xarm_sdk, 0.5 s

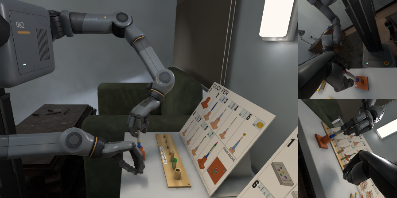R 469 -121 52, 56 -14 -82, 74 52 42, 0, tips 17 41 123, 24 52 124, 6 50 124, -13 51 121. L 471 27 114, -1 -1 -100, 77 63 -1, 29, tips 17 -25 123, 26 -72 124, 6 -69 124, -13 -41 61. Base. Camera 503 -678 466, 0 95 -30, 100 1 3
right.set_servo_cartesian([468.6, -121.0, 51.7, 152.9, 23.1, 113.8])
right.set_gripper_position(0)
right.move_thumb(16.6, 40.6, 122.9)
right.move_index(23.9, 51.8, 124.5)
right.move_middle(5.6, 50.2, 124.1)
right.move_ring(-12.9, 51.2, 121.2)
left.set_servo_cartesian([470.9, 26.9, 114.4, -179.4, -0.1, 129.3])
left.set_gripper_position(257)
left.move_thumb(16.6, -24.7, 123.5)
left.move_index(25.8, -71.6, 124.5)
left.move_middle(5.6, -68.9, 124.2)
left.move_ring(-13.3, -40.6, 61.5)
base.move(0.0, 0.0, 0.0)

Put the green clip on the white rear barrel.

right.set_servo_cartesian([468.6, -121.1, 51.8, 152.9, 23.1, 113.8])
right.move_thumb(16.6, 43.4, 122.6)
right.move_index(23.9, 49.6, 123.8)
right.move_middle(5.6, 50.2, 123.4)
right.move_ring(-13.5, 51.9, 121.2)
left.set_servo_cartesian([470.9, 26.7, 121.4, -179.4, -0.1, 144.6])
left.set_gripper_position(261)
left.move_thumb(16.6, -24.1, 123.4)
left.move_index(25.8, -69.9, 124.4)
left.move_middle(5.6, -69.6, 124.0)
left.move_ring(-13.2, -40.1, 66.0)
base.move(0.1, 0.0, 0.0)
